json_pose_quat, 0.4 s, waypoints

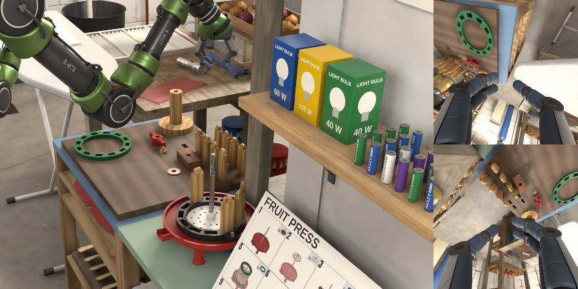R 651 -16 1150, 18 26 -95, -85 53 -2, 22, tips 0 -20 146, 12 19 147, -12 19 147. L 349 450 1034, 46 -26 -85, -4 95 -31, 24, tips 0 21 146, 12 -20 147, -12 -20 147. Base. Camera -115 -1528 1773, 41 79 -46, 90 -44 3
{"right": {"position": [0.651, -0.016, 1.150], "rotation": [0.143, -0.479, 0.863, 0.071], "gripper": 0.022, "thumb": [0.000, -0.020, 0.146], "index": [0.012, 0.019, 0.147], "middle": [-0.012, 0.019, 0.147]}, "left": {"position": [0.349, 0.450, 1.034], "rotation": [0.230, -0.058, 0.960, -0.147], "gripper": 0.024, "thumb": [0.000, 0.021, 0.146], "index": [0.012, -0.020, 0.147], "middle": [-0.012, -0.020, 0.147]}, "base": [0.000, 0.000, 0.000]}

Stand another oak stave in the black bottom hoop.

{"right": {"position": [0.701, 0.053, 1.102], "rotation": [0.104, -0.593, 0.795, 0.073], "middle": [-0.012, 0.018, 0.147]}, "left": {"thumb": [0.000, 0.020, 0.146]}}
